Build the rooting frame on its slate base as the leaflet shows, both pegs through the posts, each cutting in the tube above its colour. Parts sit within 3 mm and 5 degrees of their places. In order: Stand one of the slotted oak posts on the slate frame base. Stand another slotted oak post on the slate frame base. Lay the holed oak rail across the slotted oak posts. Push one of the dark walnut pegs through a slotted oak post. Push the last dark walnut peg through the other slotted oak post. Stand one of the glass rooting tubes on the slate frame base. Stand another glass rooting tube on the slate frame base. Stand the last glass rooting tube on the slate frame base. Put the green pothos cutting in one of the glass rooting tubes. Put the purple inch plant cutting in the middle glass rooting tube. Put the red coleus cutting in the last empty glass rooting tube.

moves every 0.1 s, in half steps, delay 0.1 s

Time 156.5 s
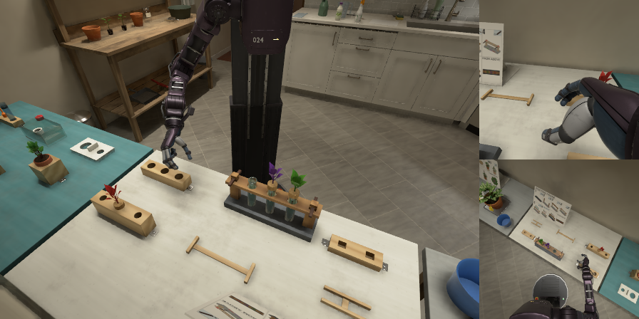C541 R445637402545579460434499425050t512508605i520571605m506571605r491534555l482533550e436600504

R412512530500540500500e522506526
R413518514500540500500
R416524496500540500500
R417528480502540500500
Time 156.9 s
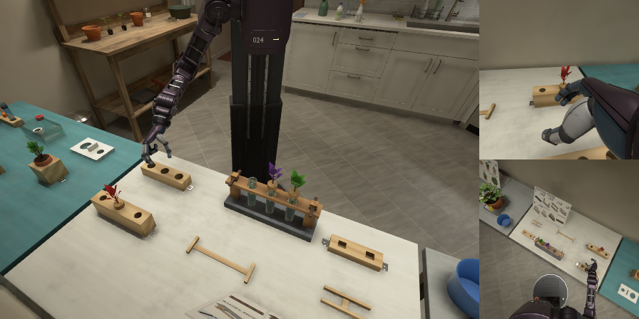C541 R425640407532579448416499446050t512508605i520571605m506571605r491534555l482533550e440600510

R420532466502540500500
R423536452500540500500
R428538443500540500500
R438536441500536500500
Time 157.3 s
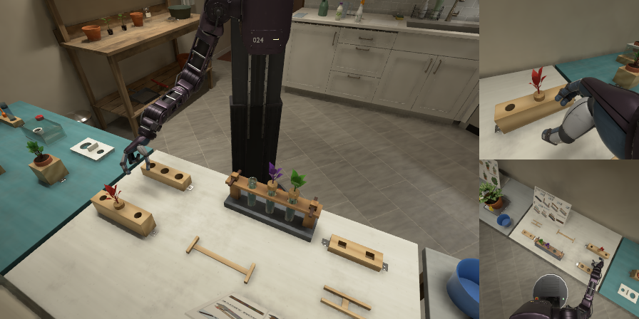C541 R406647399517579441404500473050t512508605i520571605m506571605r491534555l482533550e446607497

R452532446502530500500
R467522459502522500500
R482512475500512500500
R495506490500506502500
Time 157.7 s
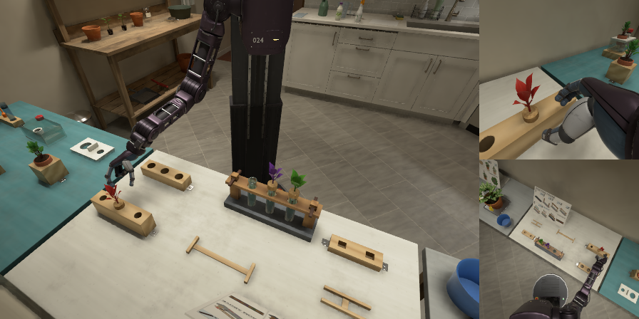C541 R395653389506579439400501492050t512508605i520571605m506571605r491534555l482533550e450609478

hold
hold
hold
hold
hold
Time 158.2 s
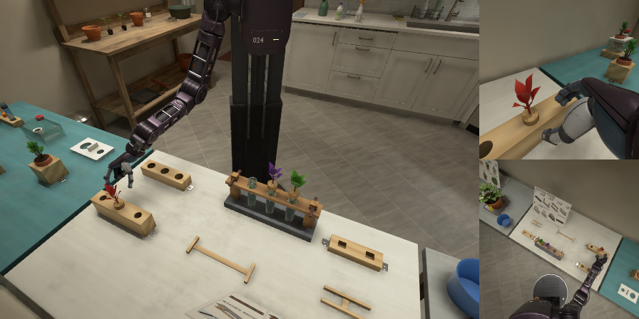C541 R395653389504579439400500493050t512508605i520571605m506571605r491534555l482533550e451609475

R502500498
hold
hold
R503506486t500503500i500496500m500496500
R502514470t500504500i500498500m500498500
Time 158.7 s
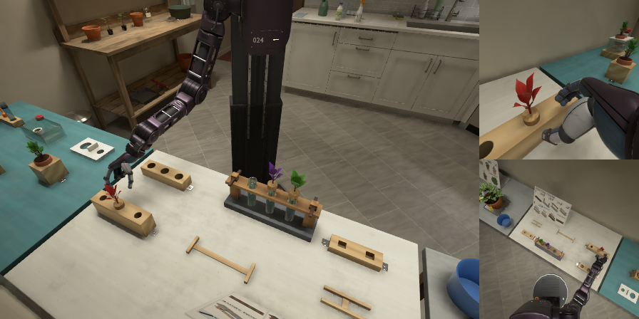C541 R395653388504579439400500493050t512508605i520571605m506571605r491534555l482533550e451609475

R503518462t501509500i499496500m500496500r500500498l500500498
R505518462t500502500i500499500m500499500r501500500l501500500
R504516468t500505499i500496499m500496499r500500499l501500500
R504512474t500499500i500499500m500499500r500500501l500500501
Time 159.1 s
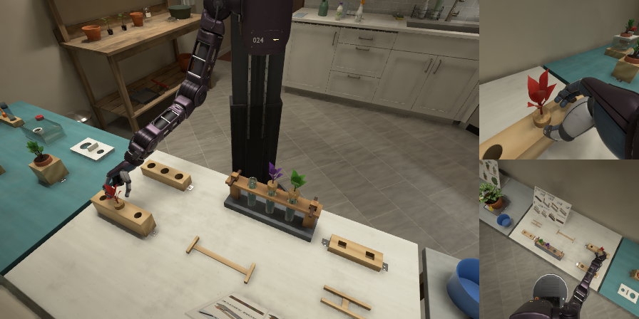C541 R395657381504579439400500493040t513514605i520567605m506567605r492534554l482533549e452607466

R503508480t500504500i500498500m500498500
R503508482t500499500i500500501m500501500l500500501
Rt500504500i500497500m500498500
Rt500499500i500498500
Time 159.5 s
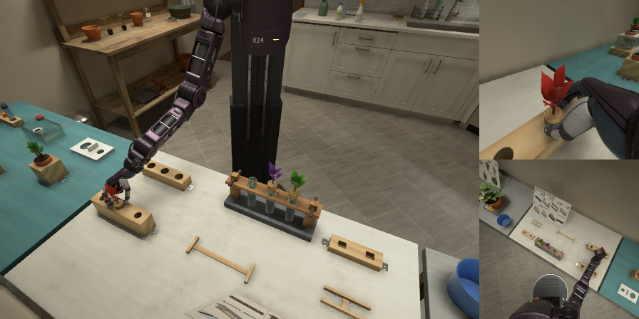C541 R396660376504579439400500493036t513516604i520565605m505565605r492534555l482533550e452604459

Ri500499500
R502500500
hold
hold
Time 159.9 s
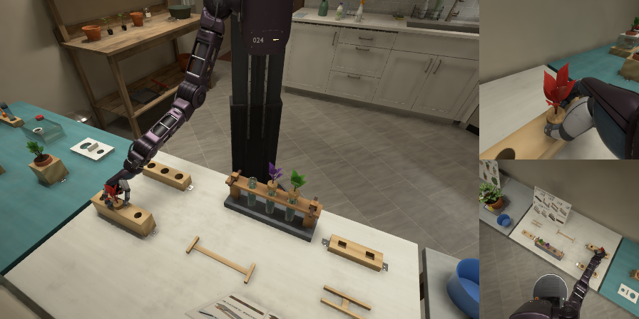C541 R396660376504579439400500493035t513516604i520564606m506564605r492534555l482533550e452604458

Rt500505500i500494500m500496501
hold
Ri500494500m500495500
Rt500499500i500494500m499494500
Ri500498500m499494500
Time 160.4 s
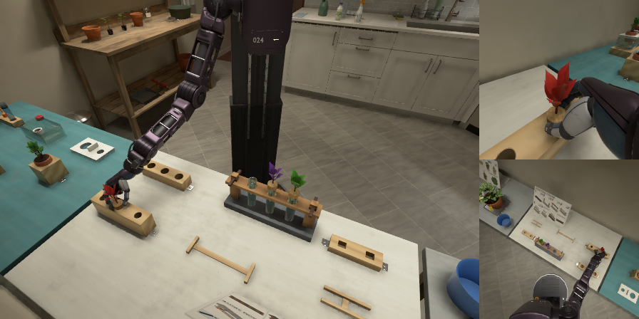C541 R396660376504579439400500493029t513518605i520558606m506561606r492534555l482533550e452604458

Rt500504499i500498499m499498499
Rt501511498i499498499m500498499r500500498l500500498
Rt501513498i499497499l501500498
R502498502i499496499m500497499r500500497l501500498
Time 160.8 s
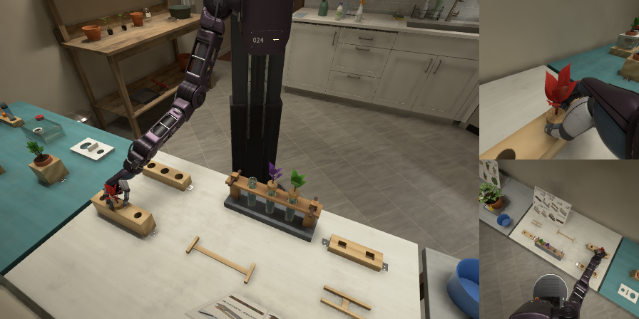C541 R396660375504579439400500493027t513518604i520557605m505559605r492534555l482533550e452604458

R502488500t500510498i500495499m500496499l501500498
R502476500t500507499i500495499r500500498
R502466500t500506499i500496499m500496499r500500498l500500498e491502517
R502458502r500500498l500500498
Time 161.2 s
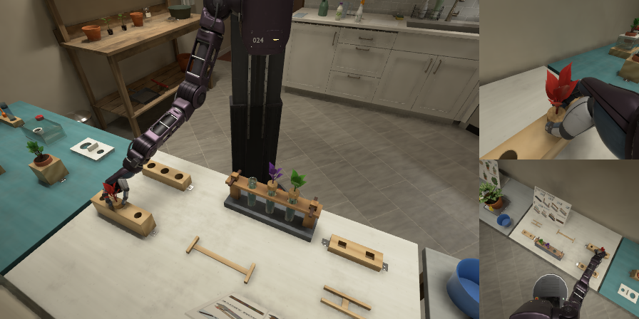C541 R396658375504579439400500493026t513519604i520557605m506559605r492534552l483533547e452605459

R502446500m499497499
R502438500r500501499l500501499
R502444500
R502460500
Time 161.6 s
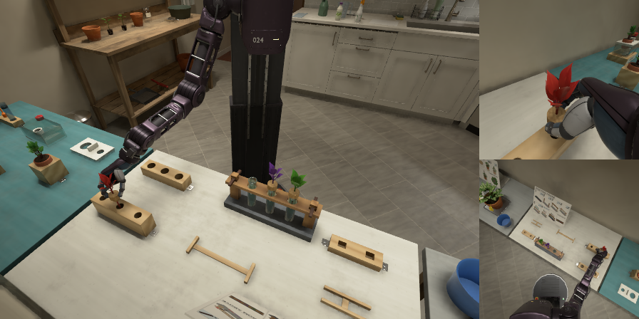C541 R396647376504579439400500493026t513519605i520557605m505559605r492534550l482533545e451605463

R502480500r500501499
R500492500
hold
hold
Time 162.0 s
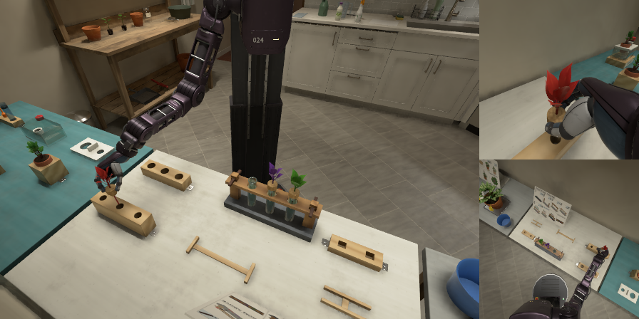C541 R396642376504579439400500493026t513519605i520557605m505559605r492535549l482534545e450606464

R518492499500494500500
R536482495500488500500
R557470490500478500500
R575460489500470500500
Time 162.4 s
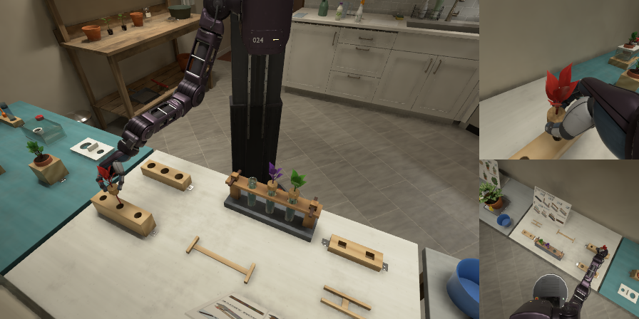C541 R399640375507579439401500489026t513519605i520557605m505559605r492535549l482534545e450606465

R585456488500466500500
R591458489500462500500t500508498i499496499m500496499e484500523
R589460488500460500500t500509498r499500499l500501499
R585466492500460500500t500510498r499501498
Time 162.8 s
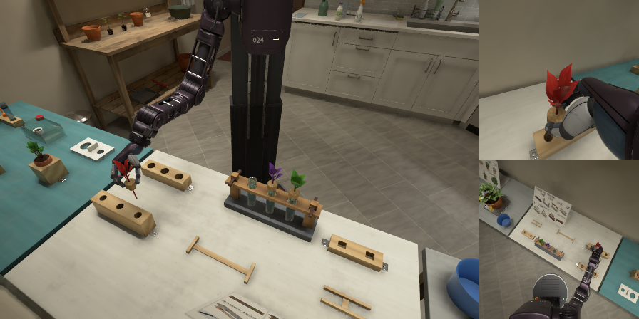C541 R417631372521579443406499465026t513519605i520557605m505559605r492535549l482534545e450607470

R581472496500460500500i499495499l500501499
R576478498500460500500l500500499
R572482499500460498500t501509498
R568486503500458500500
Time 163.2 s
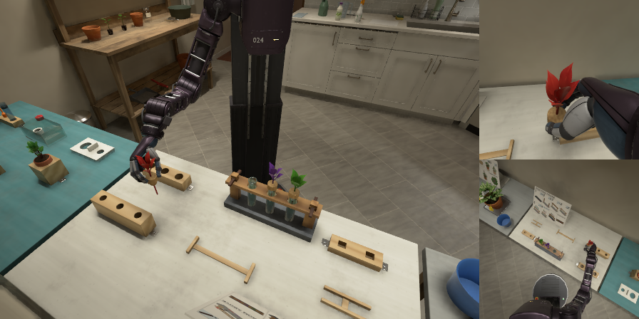C541 R434625371536580451420499440026t512519604i520557605m505559605r491536548l482535543e446606473

R562492505500460500500
R560494506500460500500
R560496508500460500500
R560498508500460500500
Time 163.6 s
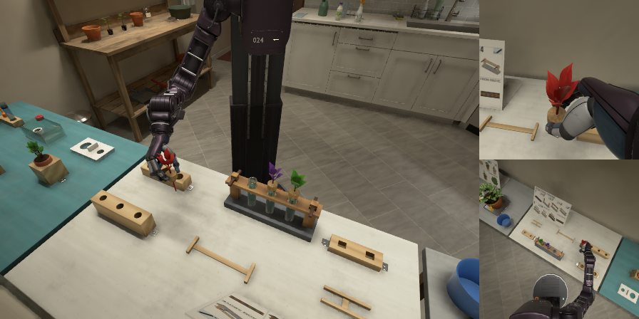C541 R449623373548580464441499419026t512519604i519557605m505559605r491536547l482535543e441604474

R562498507500460500500
R566496509500460500500
R573498511502462500500
R581498516500462500500
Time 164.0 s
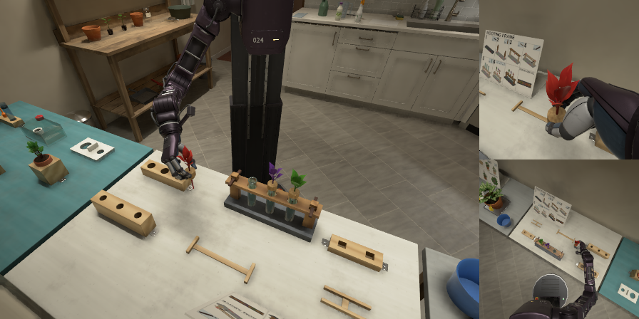C541 R462623375556580480467499406026t512519604i519557605m505559605r491536547l482535543e437601472

R591498521500460500500
R603498524500460500500
R606498526500464500500
R608498528500466500500
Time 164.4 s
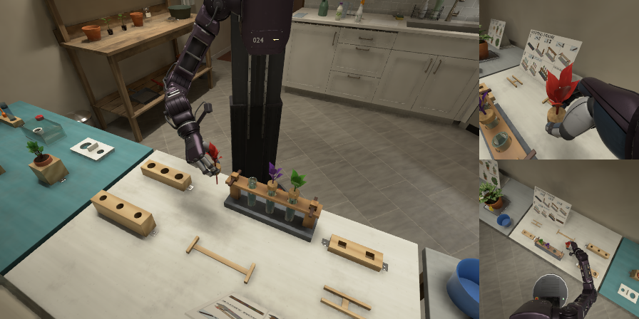C541 R481623380559581497496499400026t512519604i519557605m505559605r491536547l482535543e438601468

R598500527500468500500
R584504524500474500500t501508499i500496499
R555520516500484498500
R529536508500492498500t500506499i500497499m501497499
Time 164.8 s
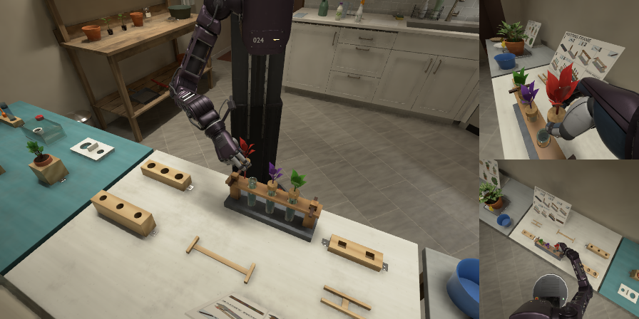C541 R502623386558581510519499402026t512519604i520557605m505559605r491536547l482535543e444603464

R512546503500496500500r500500501l500500501
R504548500
R500544500r500499501
R500534502
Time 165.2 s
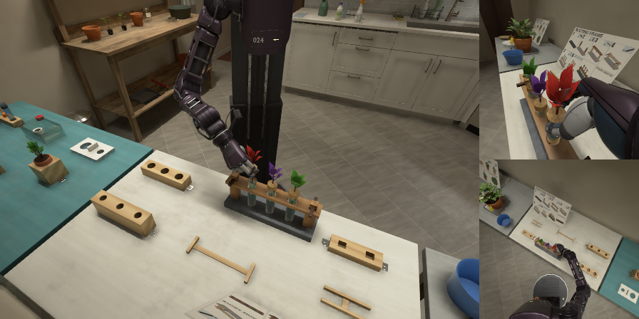C541 R506632387558580513523499403027t512519604i520557605m506559605r491536548l481535544e447604464

R502518502
hold
hold
R502500500
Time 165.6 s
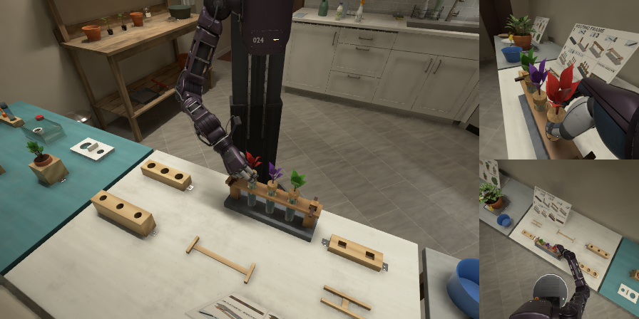C541 R506637387558580513523499403027t512519604i520557605m506559605r491535549l481535544e448605465

Rt501507499m499497499
R504502502
R506502502500500502500
R506504502502500504500
R504504502
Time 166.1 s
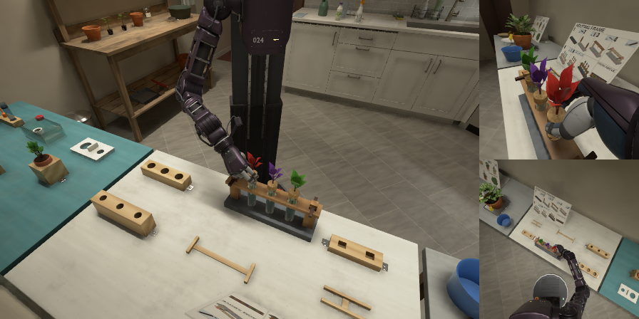C541 R506637387557581513523500403026t512519605i520557605m505559605r491535549l481535544e448605465

R504506502500500502500
R502508502
R502510500
R502508500
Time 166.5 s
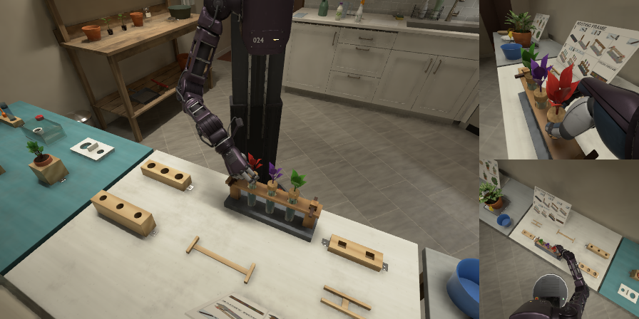C541 R507639387556582513523500403026t512519605i520557605m505559605r491535549l481535544e449606465

R502508500
R502510502
R502510502
R502508500
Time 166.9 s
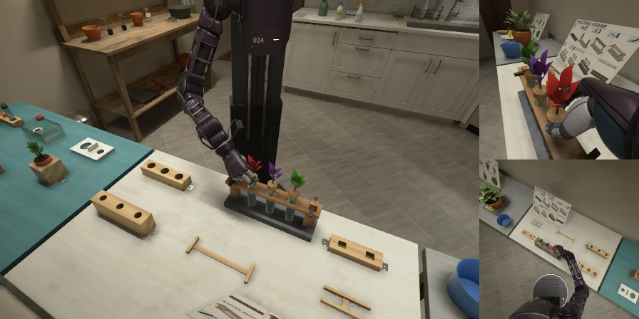C541 R507641387556582513523500403026t512519605i520557605m505559605r491535549l481535544e449606465

R502504500
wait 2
Rt501504500i500498500m500498500
R502502500500500498500t499500500i500500501m500500501
Rt500498500i500502500m500502500
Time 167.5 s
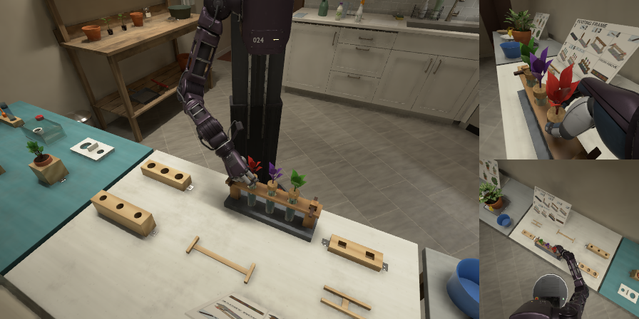C541 R507642387556582513523500403027t513518605i520557605m505559605r491535549l481535544e450606465

Rt500496500i500504500m500504500
Rt500490499i500512499m500511499r500500502l500500501
Rt500491500i500512500r500499504l501498502
Rt500494500r500500503l500499502
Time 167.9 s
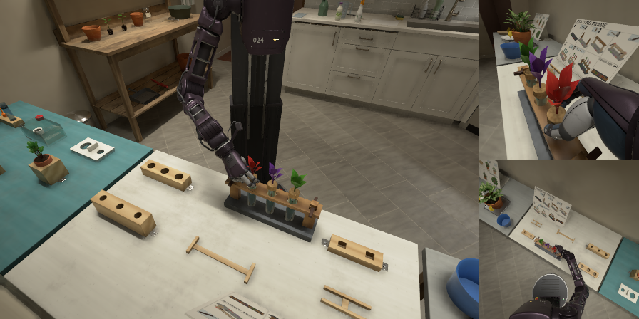C541 R507642387557581513523500403042t513511604i520565605m505567605r491535550l481535545e450606466

Rm500502500r500500503l501498503
R500496500
R488490497r500500502l501499502
R472482494
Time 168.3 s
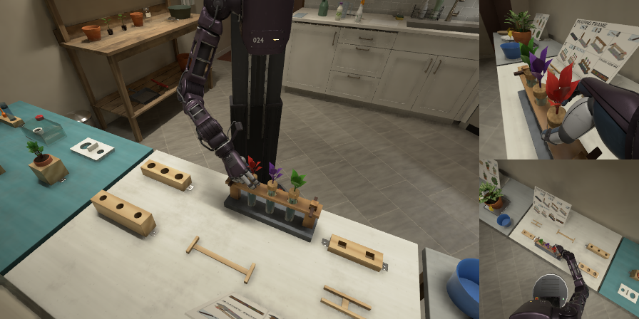C541 R507642387557581513523500403050t513508605i520570605m505571605r491535553l482532548e450606465

R453468491r500500501l500500501
R441454488
R439438485r500499501l500500501
R443424486
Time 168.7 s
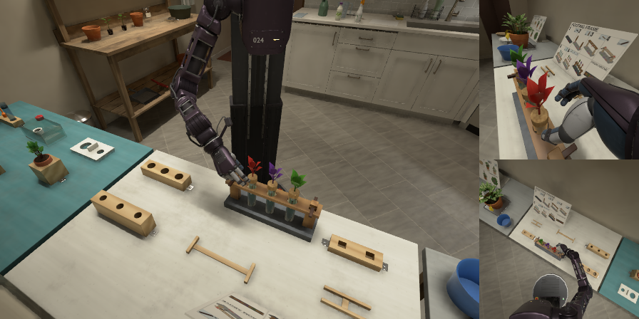C541 R497635385557581513523500403050t513508605i520570605m505571605r491535554l482532549e443602465

R449420488l500501501
R457428491
R470446494
R480464497
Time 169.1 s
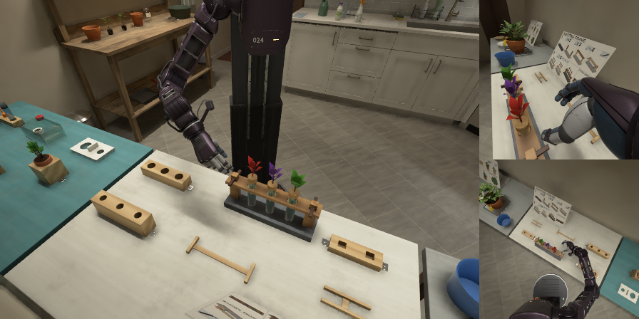C541 R485619382557581513523500403050t513508605i520570605m505571605r491534555l482533550e434595462

R492482497
hold
hold
hold
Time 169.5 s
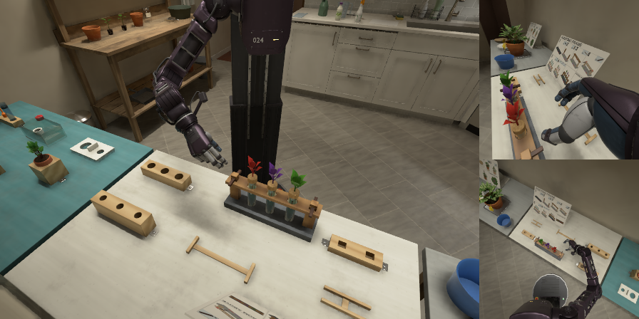C541 R482614382557581513523500403050t513508605i520570605m505571605r491534555l482533550e431593461

hold
R502500502
hold
R502500502
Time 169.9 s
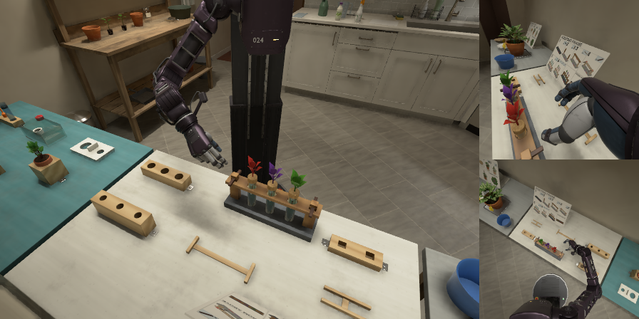C541 R482615382557581513523500403050t513508605i520570605m505571605r491534555l482533550e432593461

hold
R504500502
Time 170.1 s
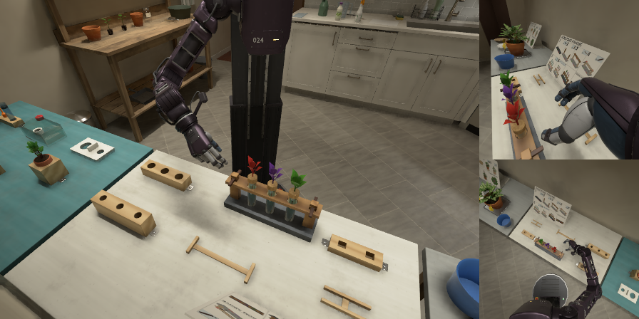C541 R482615382557581513523500403050t513508605i520570605m505571605r491534555l482533550e431593461

hold
hold
hold
hold
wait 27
done
